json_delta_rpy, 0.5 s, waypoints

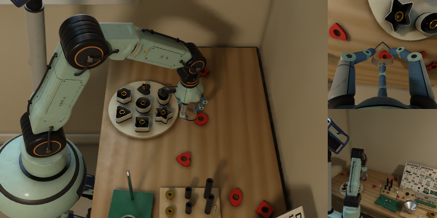R 409 160 887, 1 -1 -100, 35 94 0, 40, tips 0 -27 146, 24 14 146, -25 14 146. Base. Camera 333 -651 1987, -1 60 -80, 100 1 0

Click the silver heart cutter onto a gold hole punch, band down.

{"arm": {"position": {"x": -135.0, "y": 132.8, "z": -0.1}, "rotation": {"roll": 0.7, "pitch": 0.4, "yaw": -8.8}, "grip": 0.17, "thumb": {"thumb_x": 0.0, "thumb_y": 21.0, "thumb_z": -9.0}, "index": {"index_x": -26.3, "index_y": -14.7, "index_z": -14.4}, "middle": {"middle_x": 25.5, "middle_y": -15.0, "middle_z": -13.6}}, "base": {"forward": 0.0, "left": 0.1, "turn_left": 0.0}}
